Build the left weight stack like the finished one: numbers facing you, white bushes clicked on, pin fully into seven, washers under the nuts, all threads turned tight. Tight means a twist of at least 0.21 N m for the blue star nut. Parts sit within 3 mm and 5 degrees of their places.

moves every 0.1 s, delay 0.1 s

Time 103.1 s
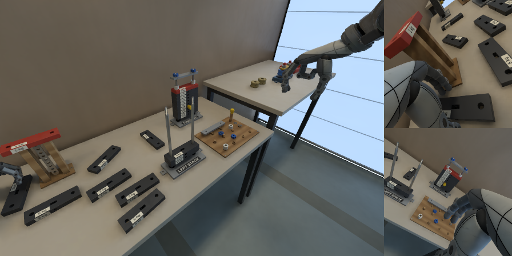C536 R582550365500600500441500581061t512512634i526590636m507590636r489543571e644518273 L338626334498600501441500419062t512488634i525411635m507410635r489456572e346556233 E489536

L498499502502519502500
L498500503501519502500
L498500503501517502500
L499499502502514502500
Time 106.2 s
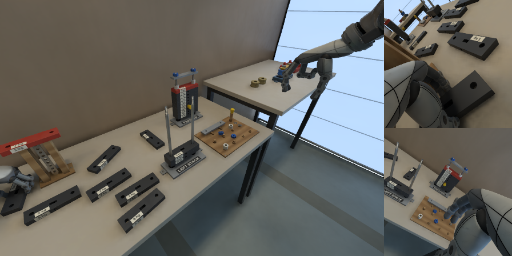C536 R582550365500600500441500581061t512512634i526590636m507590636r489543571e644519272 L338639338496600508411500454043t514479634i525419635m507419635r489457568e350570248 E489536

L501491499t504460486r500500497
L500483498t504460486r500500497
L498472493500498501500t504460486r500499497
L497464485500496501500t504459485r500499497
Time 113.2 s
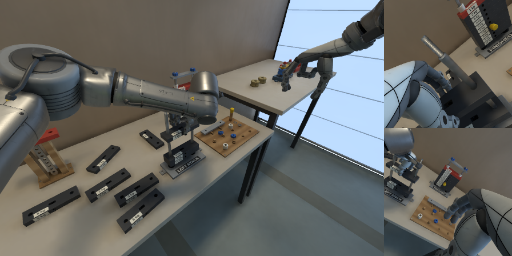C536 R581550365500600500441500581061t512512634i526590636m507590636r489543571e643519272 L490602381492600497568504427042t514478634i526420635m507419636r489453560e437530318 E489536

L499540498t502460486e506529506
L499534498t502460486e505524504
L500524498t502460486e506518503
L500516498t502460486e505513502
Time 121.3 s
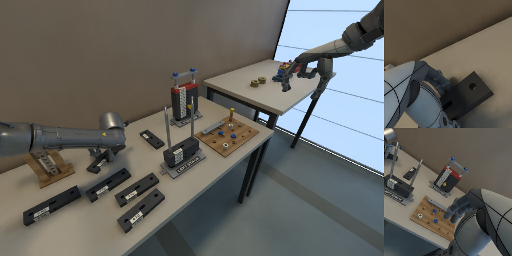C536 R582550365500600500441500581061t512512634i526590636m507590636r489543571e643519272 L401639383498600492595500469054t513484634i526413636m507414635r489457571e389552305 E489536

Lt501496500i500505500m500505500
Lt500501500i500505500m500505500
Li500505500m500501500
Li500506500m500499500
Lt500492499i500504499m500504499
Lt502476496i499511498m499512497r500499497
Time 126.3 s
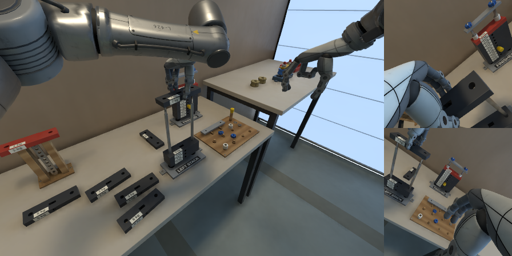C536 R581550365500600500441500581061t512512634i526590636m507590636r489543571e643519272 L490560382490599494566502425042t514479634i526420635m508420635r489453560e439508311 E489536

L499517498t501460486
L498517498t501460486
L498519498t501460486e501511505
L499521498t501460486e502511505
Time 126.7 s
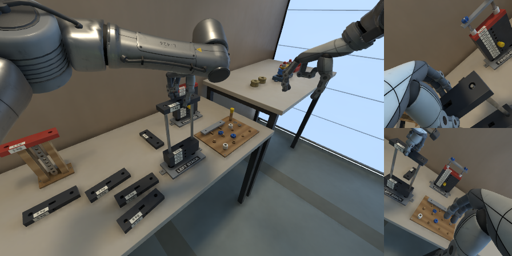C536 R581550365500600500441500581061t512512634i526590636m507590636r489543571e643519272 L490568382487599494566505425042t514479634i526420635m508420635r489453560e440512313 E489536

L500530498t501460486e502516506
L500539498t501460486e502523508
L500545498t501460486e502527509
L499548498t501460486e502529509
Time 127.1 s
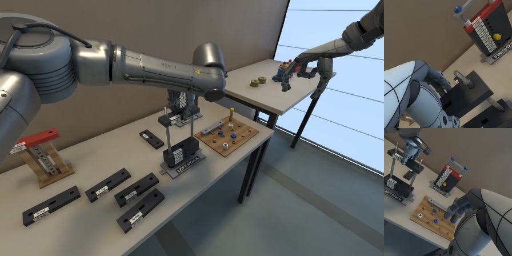C536 R581550365500600500441500581061t512512634i526590636m507590636r489543571e643518272 L490585382487599494566504425042t514479634i526420635m508420635r489453560e439521316 E489536

L499549497t501460486e503529508
L499547497t501460486e505531508
L499541498t501460486e505528506
L499534498t501460486e504523504
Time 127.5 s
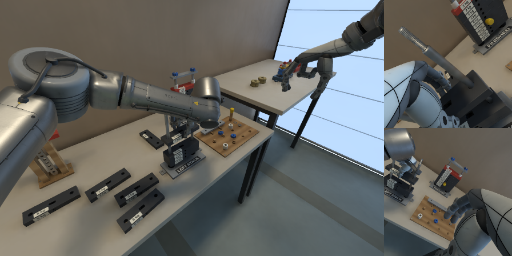C536 R581550364500600500441500581061t512512634i526590636m507590636r489543571e643519272 L490604382487599494566505425042t514478634i526420635m508420635r489453560e440530318 E489536

L499524498t501460486e505517503
L499515498t501460486e504513502
L499506498t501460486e503507501
Lt501460486i497522495e503505501
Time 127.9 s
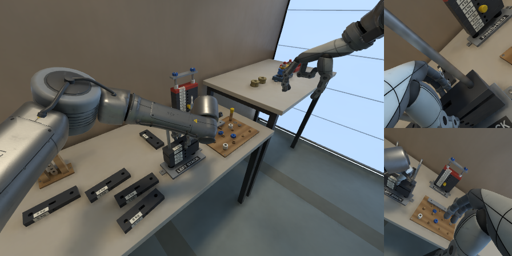C536 R581550364500600500441500581061t512512634i526590636m507590636r489543571e643519272 L490616382487599494566505425042t514479634i526420635m508420635r489453560e441538320 E489536

Lt501459486
L499497498t501460486
L499500498t500469491i498517496m498517494
Lt500489498i499506499m499506498
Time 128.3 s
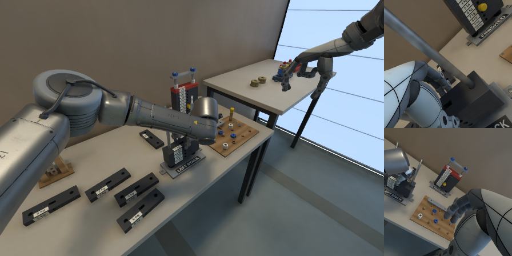C536 R581550365500600500441500581061t512512634i526590636m507590636r489543571e643519272 L490617382487599495566505425042t514479634i526421636m508420635r489453560e441538320 E489536

L499499498t500501500i500499500m501500500
Lm501500500
Li500499500m500499500
Lt500500499
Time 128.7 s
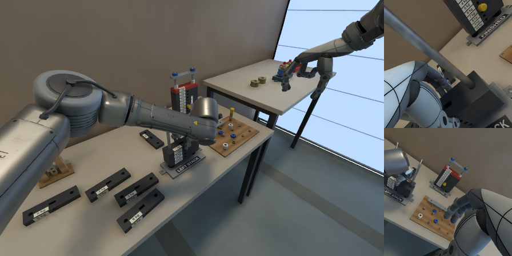C536 R581550365500600500441500581061t512512634i526590636m507590636r489543571e643519272 L490617382487599494566505425047t513481634i526419636m508418635r489453560e441539320 E489536

Lt500502500i500497500m500498500
Lt499506500i500494500m500494500r500501503
Lt499509501i500491500m499491500r500503506
Lt499505500i500495500m499494500r500503507
Lm499498500r500502507
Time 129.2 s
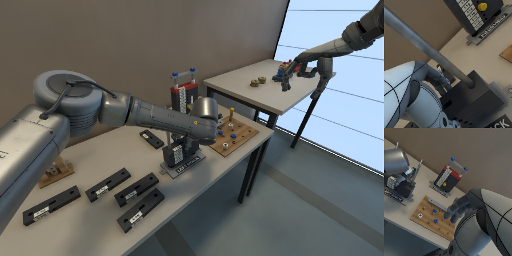C536 R581550365500600500441500581061t512512634i526590636m507590636r489543571e643519272 L490617382487599494566504425059t512487634i526412636m508412635r489455563e441539320 E489536

Lt500499500
Lr500500503
hold
hold
hold
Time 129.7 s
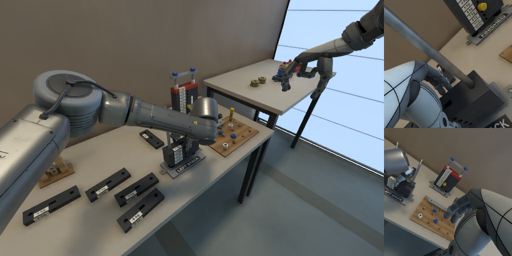C536 R581550365500600500441500581061t512512634i526590636m507590636r489543571e643519272 L490617382487599494566504425062t512488634i526410636m507410635r489456571e441539320 E489536

L499497499
L499491499
L499483499e502490499
L499476498e501486498
R498499498 L499470498500501500500e499483497
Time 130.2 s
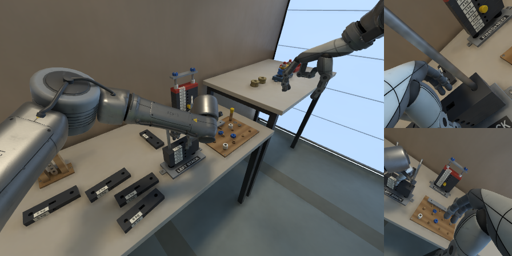C536 R581550365500600500441500581061t512512634i526590636m507590636r489543571e643519272 L490614382487599494566504425062t512488634i526410636m507410635r489456571e440537320 E489536

R491503499 L499461499500503499500e495478495
R481507500 L500451499500505499500e493472493
R470514501500499500500 L499445498501507499500e492470492
R461518501 L498443498501508499500e491470491
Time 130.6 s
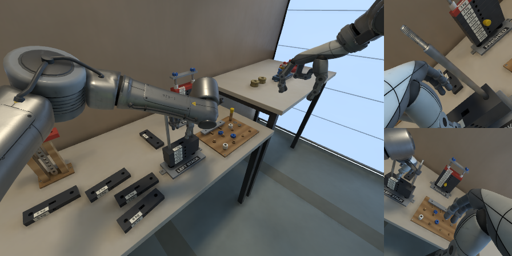C536 R578552365500600500441500581061t512512634i526590636m507590636r489543571e642518274 L490598382487599495563504423062t512488634i526410636m507410635r489456571e438527318 E489536

R454522501501499499500 L494444495500508499500e486470489
R451523501501498499500 L490445490500508499500e481470487
R450524500501498500500 L481451481500509498500e469472484
R450524499501498500500 L472460472500510498500
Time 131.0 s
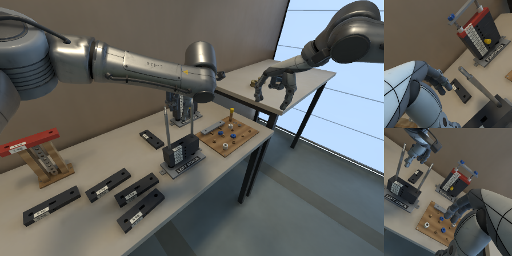C536 R558562366501600500439501579061t512512634i526590636m507590636r489543571e636517287 L488573379489599498552504415062t512488634i526410636m507410635r489456571e427510311 E489536

R449525497501498500500 L465472465500510499500
R449525495501497500500 L460483461500510499500
R451525494501497499500 L458490460499510498500
R452526493e474505536 L458492459499511498500e444496468
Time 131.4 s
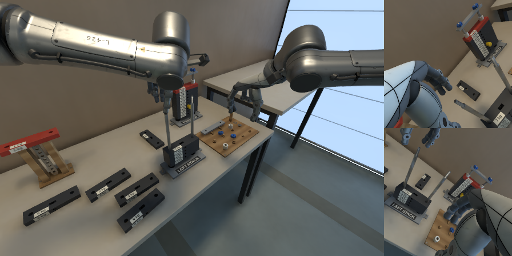C536 R540572366502600501437501578061t512512634i526590636m507590636r489543571e630517298 L476563367490600500541504409062t512488634i526410636m507410635r489456571e410505303 E489536

R452526491502498500500e472507536 L458493459498511499500e445498463
R452526488502497500500e471510536 L458493459498511499500e447501460
R453526486501497500500e468513536 L456493462499511498500e447505455
R454527485501497500500e466515535 L453494465499511498500e448508450
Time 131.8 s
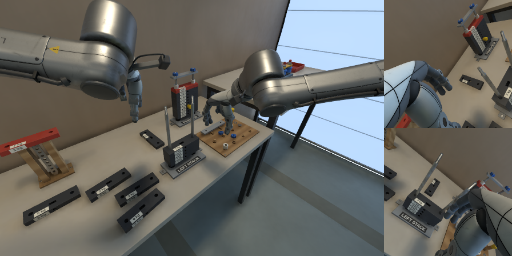C536 R520583362503600503434500575061t512512634i526590636m507590636r489543571e619520312 L459559351492600501526503403062t512488634i526410636m507410635r489456571e387503288 E489536

R454527483501497500500 L449494469498511498500e451512445
R456527481501498499500 L448494474498511498500e456514442
R457527479501498499500 L446493480499511499500e462515441
R458527477501497500500 L445493483499511499500e468515441
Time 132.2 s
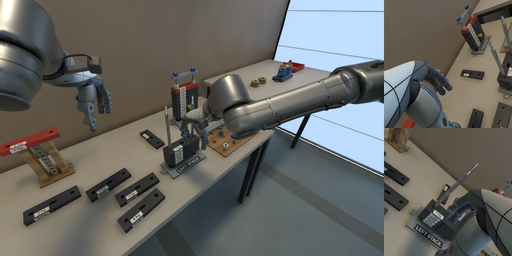C536 R501594356504600503431500573061t512512634i526590636m507590636r489543571e605526326 L439557338496600502510502400062t512488634i526410636m507410635r489456571e367507265 E489536

R459527476501497500500 L445493486499510499500e475514444
R460528474501498500500 L445494488499510499500e482513447
R461527472501498500500 L444493489499509499500
R463527470501498500500 L445493489499509499500
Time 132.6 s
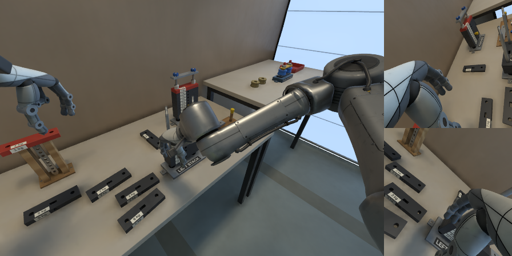C536 R484606347505600505429500570061t512512634i526590636m507590636r489543571e587535337 L416555333497600501494501400062t512488634i526410636m507410635r489456571e356513240 E489536

R465526469501498500500 L445493489499508499500
R466526468501498500500 L446493489500507499500
R469524468500498500500e456524506 L449493489500506500500
R473522469500498500500e459520504 L454493490500506500500
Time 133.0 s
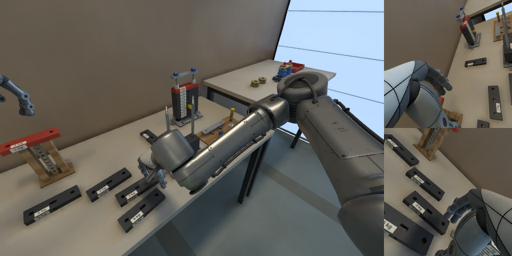C536 R469617334506600506427500568061t512512634i526590636m507590636r489543571e567547343 L393552328500600500483500402062t512488634i526410636m507410635r489456571e353518223 E489536

R480516476 L465495492499504501500
R487510483 L476496495499502501500
R495505491 L489498497
L498498499
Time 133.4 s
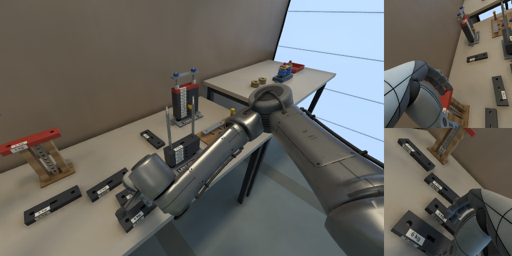C536 R460625324506600506426500567061t512512634i526590636m507590636r489543571e554554344 L377551325500600500477500403062t512488634i526410636m507410635r489456571e353519217 E489536

hold
hold
hold
hold
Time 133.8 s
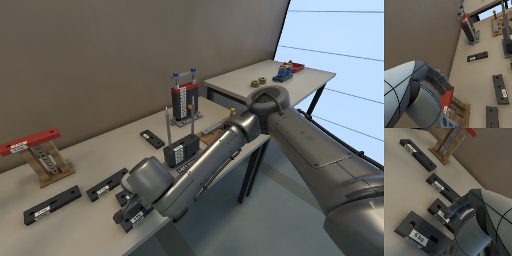C536 R459625323506600506426500567061t512512634i526590636m507590636r489543571e553555343 L376550325500600500477500403062t512488634i526410636m507410635r489456571e353519217 E489536

L503499499
R502499500 L504499500
hold
hold
hold
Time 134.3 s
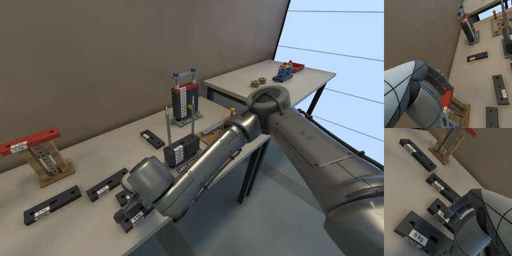C536 R459625323506600506426500567061t512512634i526590636m507590636r489543571e553554343 L377550325500600500477500403062t512488634i526410636m507410635r489456571e353519217 E489536

R501507500m500499500
R501515500t500503500i500499500
R501523500t501512499i499495499m500494499r500500499
R501526499t500501500i500500499m500499500r500500501e496519498
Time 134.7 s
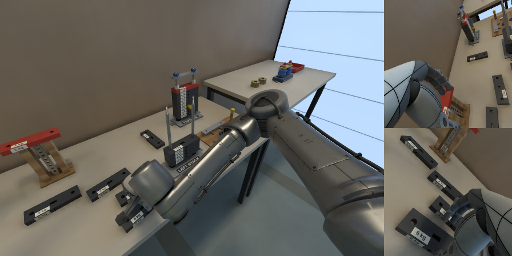C536 R459631324506600506426500567055t513517634i525588636m507588635r489543571e553559343 L377550325500600500477500403062t512488634i526410636m507410635r489456571e353519217 E489536

R501524499i501500500r500500501
R501518499i500501500m500501500
R501510499
hold
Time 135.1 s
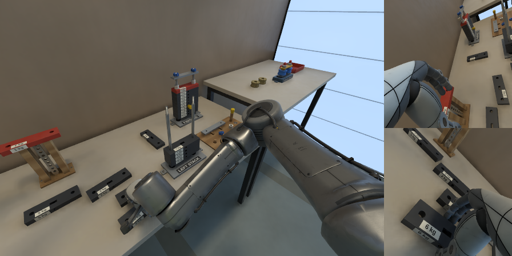C536 R459639324506600506426500567057t513514634i525587635m507587635r489543572e552565343 L377551325500600500477500403062t512488634i526410636m507410635r489456571e353519217 E489536

hold
Rm500501500
Rt500502500i500498500m500499500
Rt501505500i500495500m500495500
Rt501505500
Rt501505500i500495500m500495500
Rt501504500i500496500m500495500
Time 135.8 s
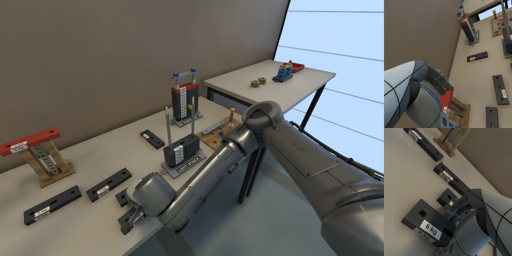C536 R459639324506600506426500567050t513518634i525584635m507583635r489543572e552565343 L377551325500600500477500403062t512488634i526410636m507410635r489456571e353519217 E489536

Rt500499500i500496500m501500500
Rt501514497i500494499m500494498r500500498
Rt503530492i499487497m499486495r500500497
R502498499t504542486i498480495m499480493r500500497
R501491499t504540487r500500497
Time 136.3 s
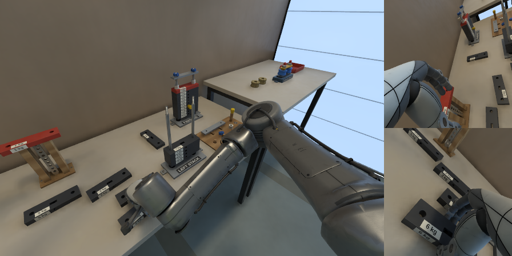C536 R459639324505600506426500567043t514522633i525581635m507581635r489543569e553565343 L377551325500600500477500403062t512488634i526410636m507410635r489456571e353519217 E489536

R501482500t504540486i498478495m499478493r500500497
R502471503t504540486m499478493r500500497
R505459507t504540486i498479495r500500497e506467503
R508451512t504540486r500501497e512459502 Le499502503
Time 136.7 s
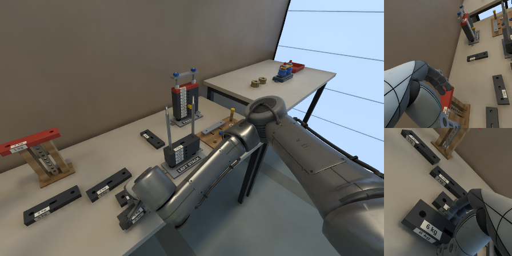C536 R460632324506600506426500567043t514522634i525580635m506581635r489543566e554562343 L377550325500600499477499403062t512488634i526410636m507410635r489456571e353519217 E489536

R510446516501501500500t504541486r500501497e516452500
R511444518500502500500t504541486r500501497
R511444518t504541486r500501498
R511443518500502500500t504540486
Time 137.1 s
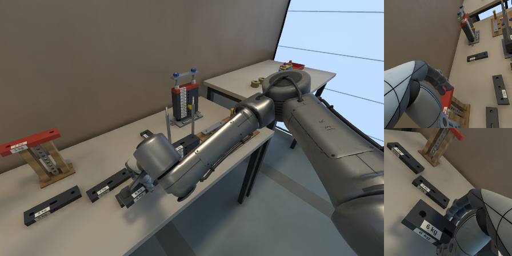C536 R464612331506600506427500568043t514522634i525580635m506581635r489545562e560544343 L377551325500600500477500403062t512488634i526410636m507410635r489456571e353520217 E489536

R511443518501502500500t504540486r500502499e520459491
R511444518501502500500t504540486e519460489
R511444518500502500500t504540486e517461487
R511444518500502500500t504540486e516463486
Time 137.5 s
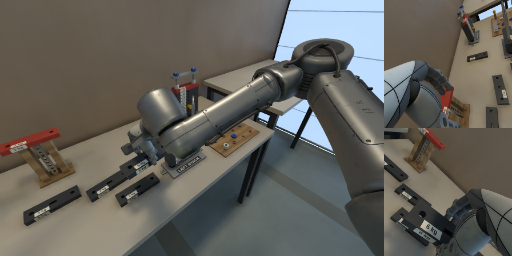C536 R468590339506600506429500570043t514522634i525580635m506581635r489547560e569527339 L376550325500600499477500403062t512488634i526410636m507410635r489456571e353520217 E489536

R512444519501502500500t504540486e515466485
R513446520501502500500t503540486e514470485
R514448523501503500500t503540485e514474486
R518455530t503540486e515483488
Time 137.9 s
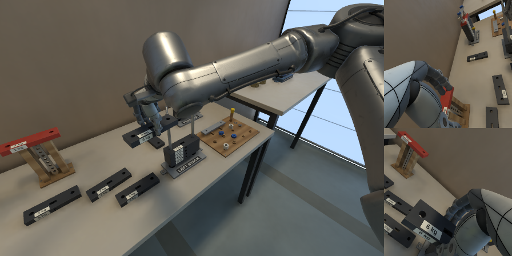C536 R472568348506600506431500572043t514522634i525580635m506581635r489547560e576513333 L376550325500600500477500403062t512488634i526410636m507410635r489456571e353520217 E489536

R522464537500502500500t503540486e516491491
R526477543500502500500t503540486e516500495
R527487546t503540486e515505498
R526497544501502500500t503540486e512509500
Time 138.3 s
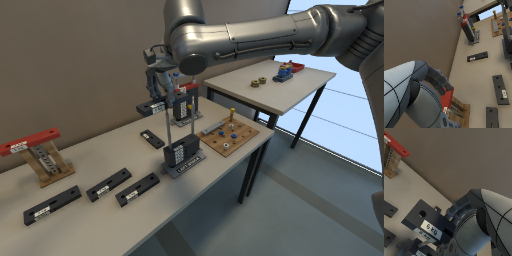C536 R481557364506600506433500574043t514522634i525580635m506581635r489547560e584509329 L376550325500600500477500403062t512488634i526410636m507410635r489456571e353520217 E489536

R524501540t503540486e509511502
R519502530t503540486e506509502
R513500520t503540486e503506502
R507498508t503540486e500503501
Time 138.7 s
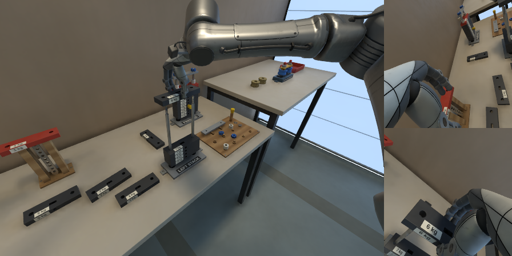C536 R490559381506600506434500575043t514522634i525580635m506581635r489547560e589513329 L376551325500600499477499403062t512488634i526410636m507410635r489456571e353520216 E489536

Rt503540486e498501501
R501496498t503540486
Rt503540486
Rt503540486
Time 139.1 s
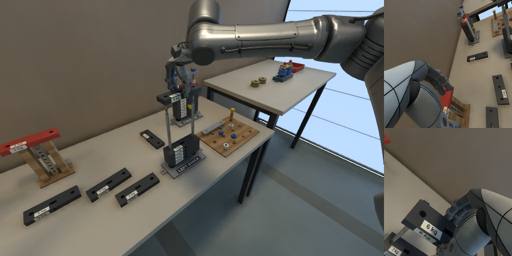C536 R491559382506600506434499575043t514522634i525580635m506581635r489547560e589514329 L376550325500600500477500403062t512488634i526410636m507410635r489456571e353520216 E489536

Rt503540486
Rt503540486
R501496497t503540486
Rt502540486
Rt502540486
Rt502540486
Rt502540486
R502498498501501501500t502540486
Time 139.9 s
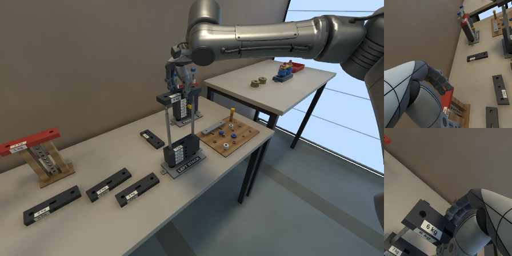C536 R491559381506600506434499575043t514522634i525580635m506581635r489547560e589514329 L376550325500600499477499403062t512488634i526410636m507410635r489456571e353520216 E489536

R502503498503502502500t502540486
R502509498503502502500t502540486
R502514498502502502500t502540486
R501515498501501501500t502540486
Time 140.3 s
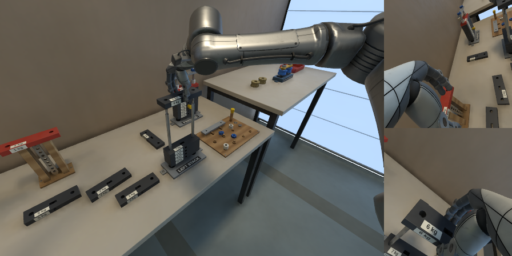C536 R491562381504599509436496577043t514522634i525580635m506581635r489547560e591515330 L376550325500600500477500403062t512488634i526410636m507410635r489456571e353520216 E489536

R501516498t502540486
R501516498t502540486
R501518498t502540486
R501523498t502540486e499514505
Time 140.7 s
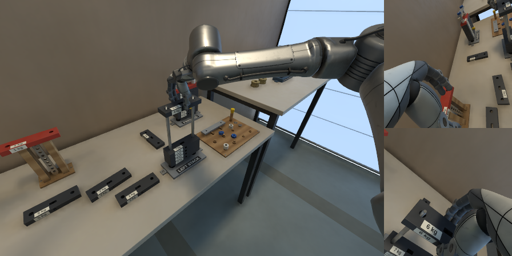C536 R491571381504599510436495577043t514522634i525580635m506581635r489547560e592520331 L376550325500600499477500403062t512488634i526410636m507410635r489456571e353520216 E489536

R502531499t502540486m500478492e499518506
R502538499t502540486e499523507
R502543499t502540486e498527508
R501545498t502540486e497530508
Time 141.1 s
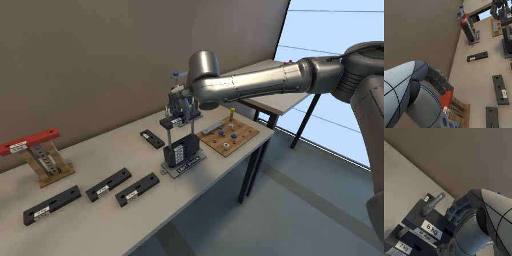C536 R491588381504599510436495577042t514522634i526580635m508581635r489547560e592530334 L376550325500600500477500403062t512488634i526410636m507410635r489456571e353520217 E489536

R502546498t502540486e498531507
R502541498t502540486e499529505
R501534498t502540486e498524504
R501525498t502540486e498519503
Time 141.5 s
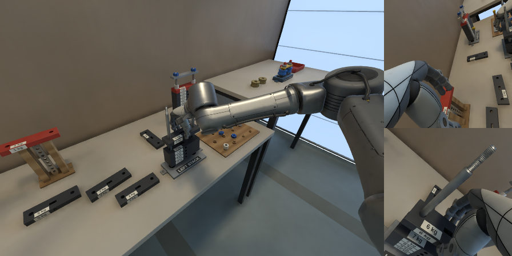C536 R491605381504599509436495577042t514522634i526580635m508581635r489547560e592540336 L376550325500600499477499403062t512488634i526410636m507410635r489456571e353519216 E489536

R502517498t502540486e498513502
R501508498t502540486e499507501
Rt502540486e497502501
R501497499t502540486
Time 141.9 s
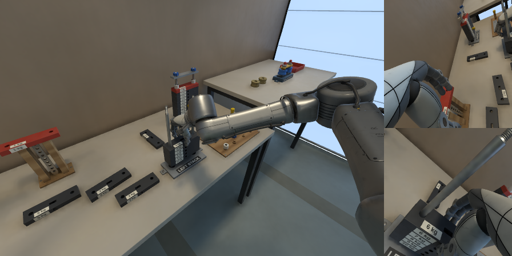C536 R491612381504599510436495577042t514522634i526580635m508581635r489547560e591546337 L376550325500600499477500403062t512488634i526410636m507410635r489456571e353520216 E489536

Rt502539486
Rt502540486
R502500499t500521495i499489498m499489497
Rt500500501i500499500m500499500
Rt500499500i500501500m500501500
hold
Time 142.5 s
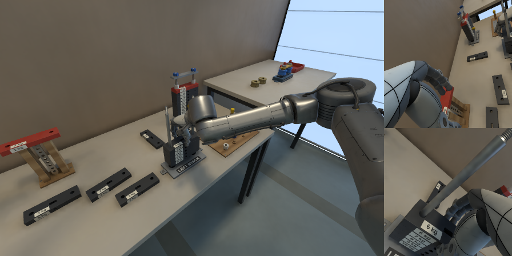C536 R491612381504599510436495577046t514520634i526581635m508582636r489547560e591546337 L376550325500600500477500403062t512488634i526410636m507410635r489456571e353520217 E489536

Rt500500499i500501500
Rm500501500
R501499499t499496500i500504500m500504500
Rt499491500i500509500m500508500r500498505
Rm499508500r500497507
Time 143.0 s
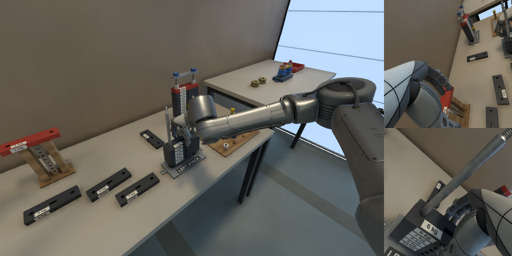C536 R491612381504599510436495577052t513517634i526585635m508586636r489547561e591546337 L376550325500600500477500403062t512488634i526410636m507410635r489456571e353520217 E489536

Rt499496500i500504500m499503500r500497507
Ri500499500r500499506
Rt500501500m500498500
L502503499
